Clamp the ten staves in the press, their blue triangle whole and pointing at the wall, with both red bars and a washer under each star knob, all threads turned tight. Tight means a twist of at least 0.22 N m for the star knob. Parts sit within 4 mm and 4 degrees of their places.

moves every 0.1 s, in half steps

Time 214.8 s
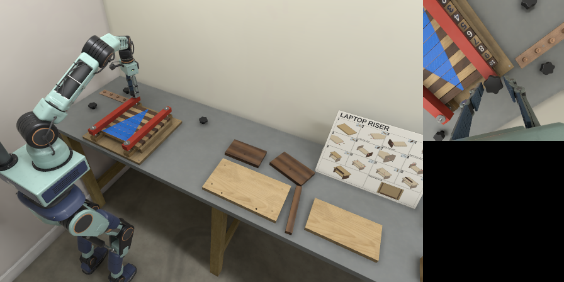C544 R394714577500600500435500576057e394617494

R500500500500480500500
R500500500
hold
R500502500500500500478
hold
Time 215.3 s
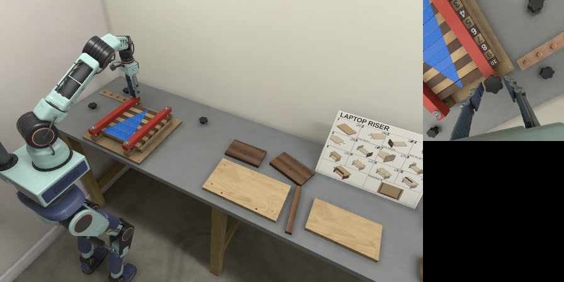C544 R394714577500600500432500573055e395617493

hold
hold
hold
hold
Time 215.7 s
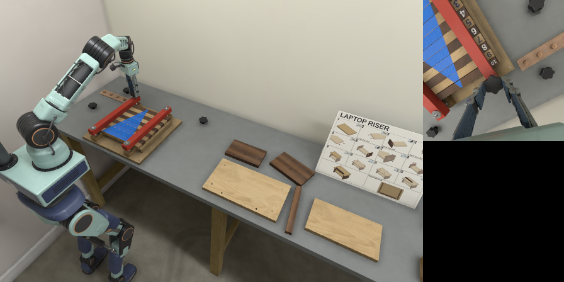C544 R394714577500600500432500573042e395617493

R500500500500512500500
R500500500500554500490
R500500500500594500500e484490505
R500500500500612500500
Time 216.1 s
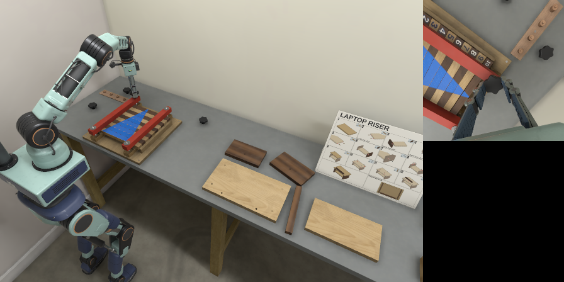C544 R394714577500600500473500596042e393616494

R500500500500616500500
R500500500500618500500
R500500500500616500500
R500500500500616498500
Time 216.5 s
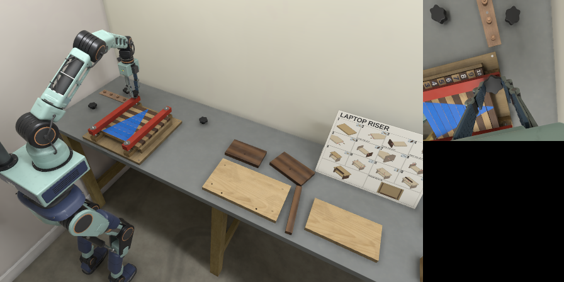C544 R394714577500600500557501582042e387613496

R500500500500616498500
R500500500500616498500
R500500500500614498500
R500498498500616498500e476488504
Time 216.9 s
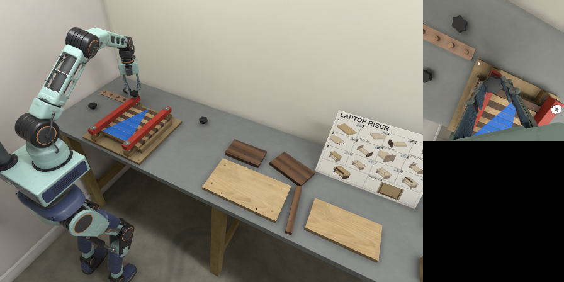C544 R394715577499600500600501509042e381610498

R500498498500614498500
R500498498500616498500
R500498498500614498500
R500498498500614498500
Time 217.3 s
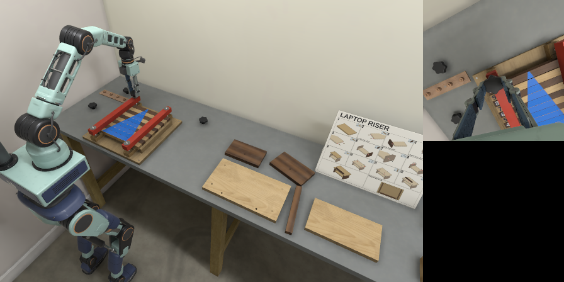C544 R394715577499600500578501438042e375609499

R500498500498616498500
R500498500498616498500
R500498500498614498500
R500498498498614498500
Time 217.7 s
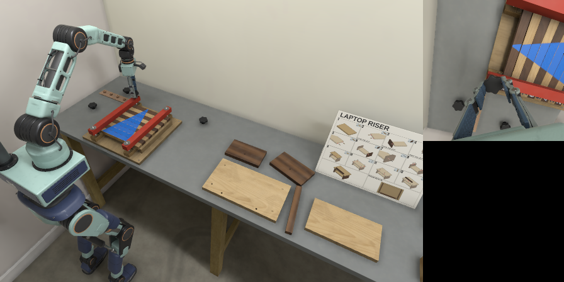C544 R394715577499600501491501400042e369608501

R500498498498614498500
R500498498498614498500
R500498498498616498500e475504512
R500498498498616498500
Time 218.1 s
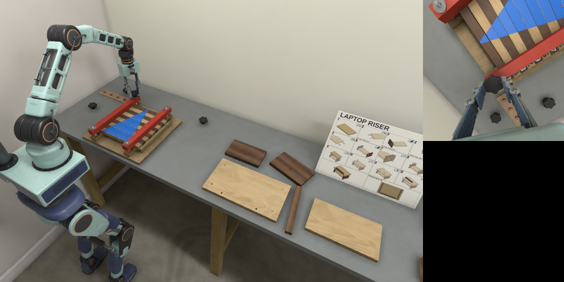C544 R394715577500600501418500442042e363608503

R500498498498606500500
R500498498498562500500
R500498498498522500500
hold
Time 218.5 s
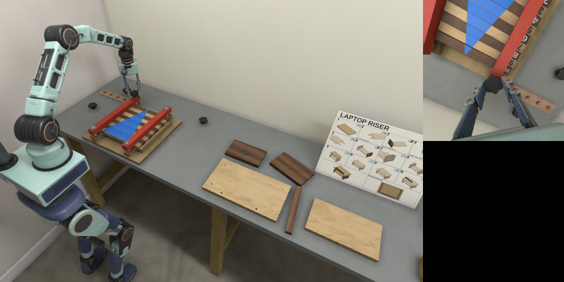C544 R394715577500600501402500478042e359608505

hold
R500498498498498500515
hold
hold
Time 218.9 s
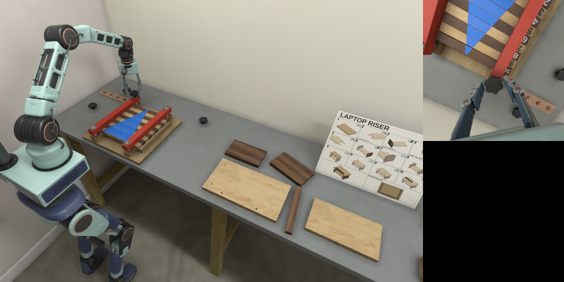C544 R394714577500600500403500478053e359608505

hold
R500500502500490500500
R498500500500448500500
R500500500500406500500
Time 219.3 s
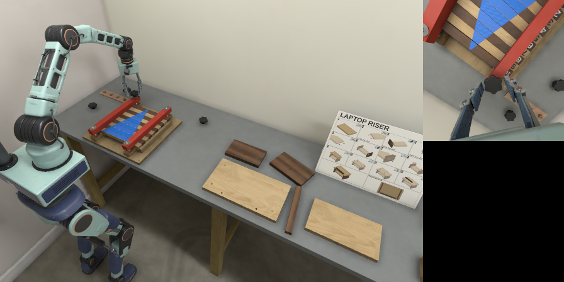C544 R394715577500600500412500453057e360608504

R500500500498388500500
R500500500498384500500
R500500500500384502500
R500500498500386502500
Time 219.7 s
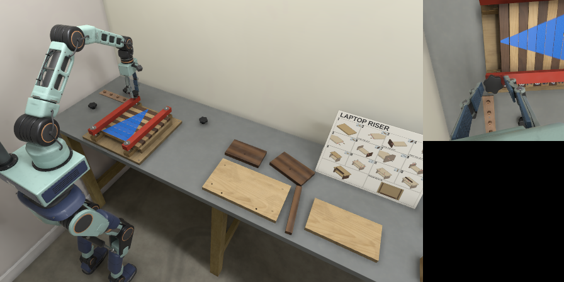C544 R394714577500600500480500402057e366608502

R500500498500386500500
R500502500500386500500
R500500500498386502500
R502500500498384502500e535508488
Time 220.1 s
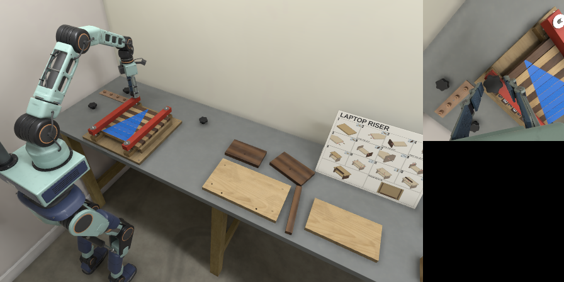C544 R394714577500600500562500422057e372608500

R502500500500386500500
R500500500500386500500
R498500500500386500500
R502500500500384502500
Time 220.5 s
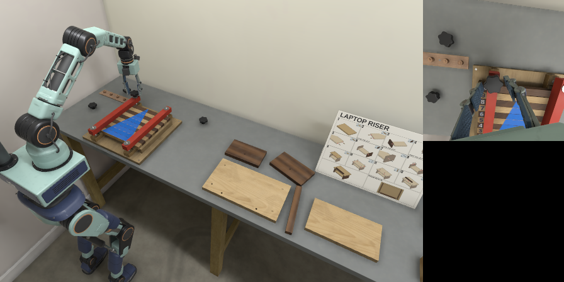C544 R394715577500600500600500497057e378609498

R502500500498384502500
R500500500498386500500
R498502502500384500500
R500500500500384500500e535514490
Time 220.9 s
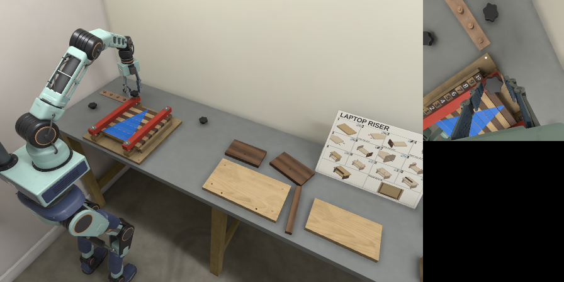C544 R394714577500600500575500567057e384612496

R502500500500384500500
R500502500500386502500
R498502500498386502500
R500500500500384500500
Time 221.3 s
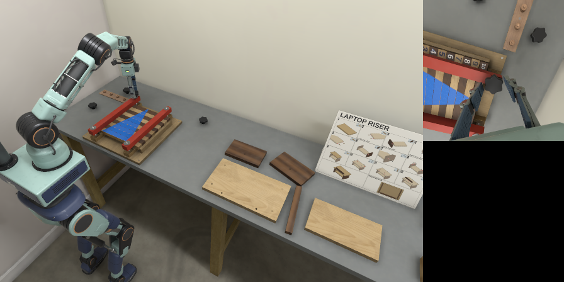C544 R394715577500600500497500600057e391615495

R500500502500384500500
R500500500500396500500
R500500502500438500500
R500500498500480500500
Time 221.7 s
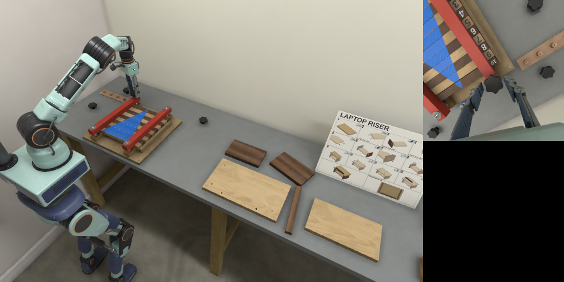C544 R394714577500600500433500574057e395618493

hold
hold
R500500500500502500478
hold
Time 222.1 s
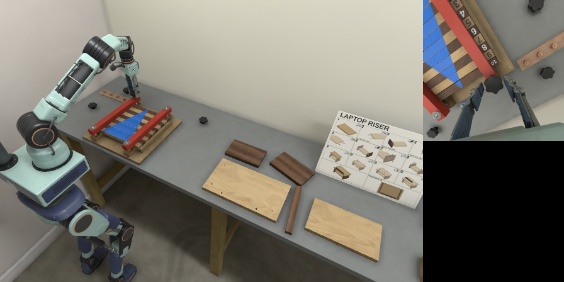C544 R394714577500600500432500573052e395618493

hold
hold
hold
hold
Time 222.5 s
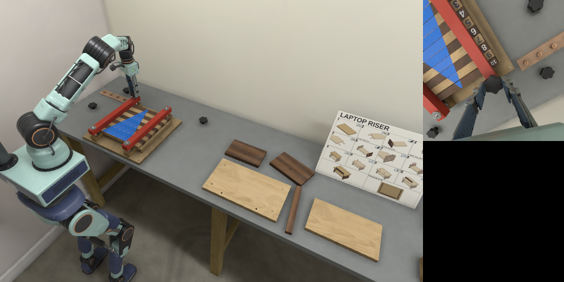C544 R394714577500600500432500574042e395618493

R500500500500510500500
R500500500500552500490
R500500500500594500500
R500500500500612500500e479488507
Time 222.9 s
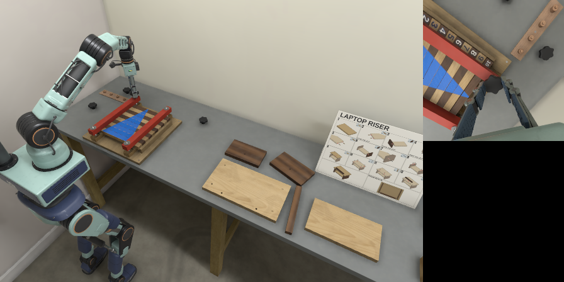C544 R394715577500600500474500597042e393616494

R500500500500616500500
R500500500500616500500
R500500500500618500500
R500500498500618498500
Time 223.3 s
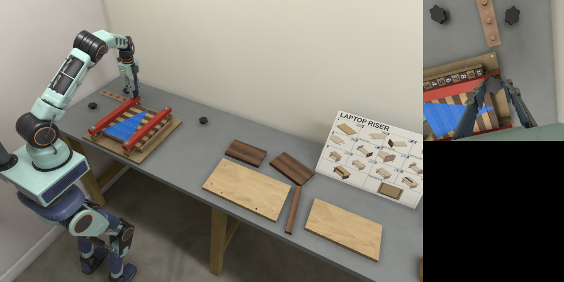C544 R394715577500600500548500588042e387613496

R500500498500616498500
R500500498500614498500
R500500498500614498500
R500500498500614498500
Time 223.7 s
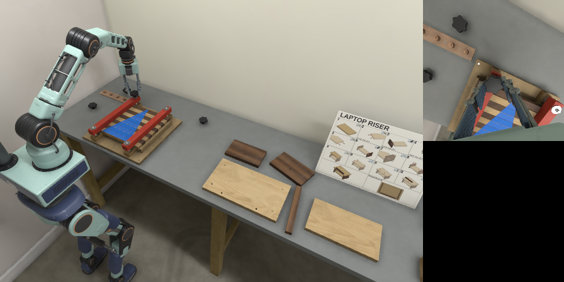C544 R394715577499600500598501520042e381610497

R500500498500616498500
R500500498500616498500e475492508
R500500498500614498500
R500500498500614498500
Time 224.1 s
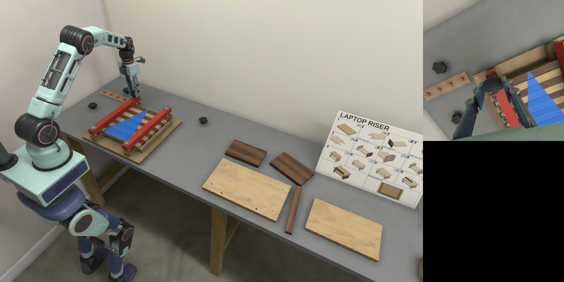C544 R394715577499600500571501429042e376609499

R500500498498616498500
R500500498498616498500
R500500498498616498500
R500500498498614498500
